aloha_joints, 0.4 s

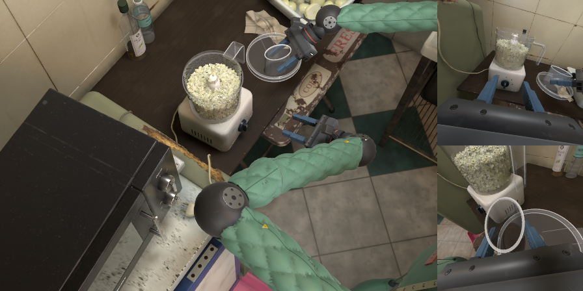R joints 87 71 -95 101 127 -37 -51, 826 -393 156, 44 70 -57, 85 -53 0, 54. L joints 110 1 -114 121 33 -105 128, 647 -188 228, 96 6 -26, 6 -100 0, 50. Torso joints 568. Camera 344 486 1632, 28 -32 -90, -81 -58 -5
[1.913, 0.011, -1.996, 2.114, 0.583, -1.839, 2.230, 0.45, 1.512, 1.245, -1.655, 1.756, 2.214, -0.653, -0.885, 0.49, 0.568]

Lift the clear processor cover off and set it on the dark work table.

[1.913, 0.010, -1.996, 2.114, 0.582, -1.840, 2.231, 0.45, 1.432, 1.191, -1.689, 1.709, 2.252, -0.563, -0.983, 0.40, 0.569]
